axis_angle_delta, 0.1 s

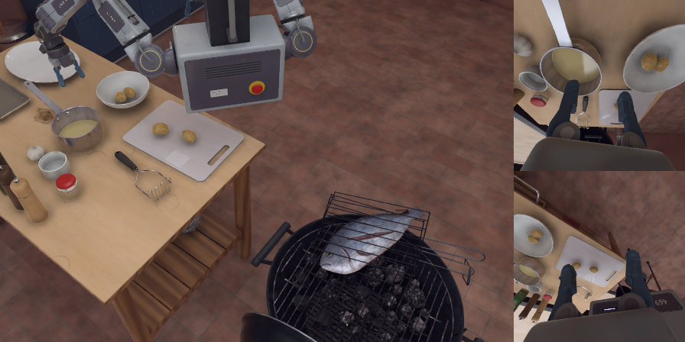R 308 46 1103, 0 0 -100, 0 -100 0, 72. L 244 510 951, -16 -12 -98, 48 -88 3, 56. Base. Camera -1090 152 1908, 63 -14 -76, -21 -98 0

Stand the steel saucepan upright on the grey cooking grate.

right position: 0.0 0.0 0.0; rotation: -0.84 0.54 -0.04 0.1
left position: -0.8 5.7 -3.1; rotation: -0.04 0.31 0.95 9.3
base: 0.0 0.0 0.0
